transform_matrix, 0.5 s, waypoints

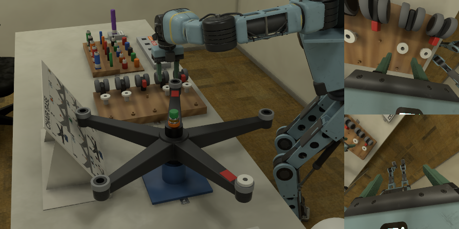R 402 -159 454, 0 0 -100, 0 -100 0, 110. L 557 209 85, -1 0 -100, -86 -52 1, 53. Base. Camera 181 1631 803, 21 -83 -52, -97 -24 0
right matrix: 1.000 0.001 0.001 0.402 0.001 -1.000 -0.001 -0.159 0.001 0.001 -1.000 0.454; gripper: 0.110
left matrix: 0.516 -0.856 -0.012 0.557 -0.856 -0.516 0.004 0.209 -0.010 0.008 -1.000 0.085; gripper: 0.053
base: 0.000 0.000 0.000

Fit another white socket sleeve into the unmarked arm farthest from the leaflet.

right matrix: 1.000 0.000 0.001 0.402 0.000 -1.000 0.000 -0.159 0.001 0.000 -1.000 0.455
left matrix: 0.516 -0.856 -0.006 0.564 -0.856 -0.516 0.003 0.199 -0.005 0.004 -1.000 0.076
